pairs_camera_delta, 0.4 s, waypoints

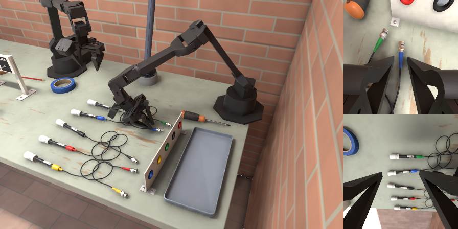R -318 -184 912, -4 74 68, 94 27 -23, 66. L -82 40 912, 58 71 40, -21 61 -77, 23. Camera 628, 0 -78 -62

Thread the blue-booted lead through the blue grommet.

R: rotation rx=-0.1 ry=+0.0 rz=+0.0 | L: position x=-1 y=+12 z=+11 rotation rx=+0.3 ry=+0.1 rz=-0.2 grip=-4
